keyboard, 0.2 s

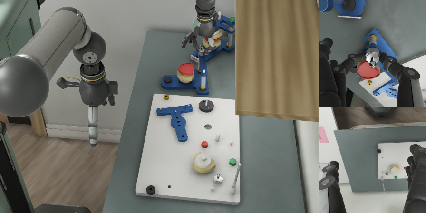R -163 845 822, 0 100 0, 9 0 100, 126, tips 0 -75 145, 23 74 147, 0 74 147, -23 74 147. L 169 1091 1453, 0 100 0, 74 0 -67, 20, tips 0 20 145, 23 -78 145, 0 -18 146, -23 -78 145. Base. Camera 1223, 0 70 72, 100 0 0

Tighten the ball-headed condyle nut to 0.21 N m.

L> r1 s1 e10 x15
